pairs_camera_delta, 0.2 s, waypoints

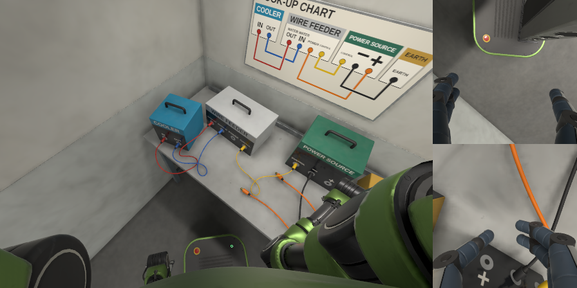R 546 272 831, 0 48 88, -100 7 -4, 31, tips 0 -24 146, 12 24 147, -12 24 147. L -223 658 848, 0 55 83, 12 83 -55, 126, tips 0 75 145, 12 -74 147, -12 -74 147. Base. Head -7 57. Camera 1815, 0 -54 -84

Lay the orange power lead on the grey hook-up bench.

R: position x=-47 y=-34 z=+24 rotation rx=+1.0 ry=-4.8 rz=-6.5 grip=-1 thumb thumb_x=+0 thumb_y=+0 thumb_z=+0 index index_x=+0 index_y=+1 index_z=+0 middle middle_x=+0 middle_y=+0 middle_z=+0 | L: position x=+0 y=+0 z=+0 rotation rx=+0.0 ry=+0.1 rz=+0.0 | base forward=+0 left=+0 turn_left=+0.0
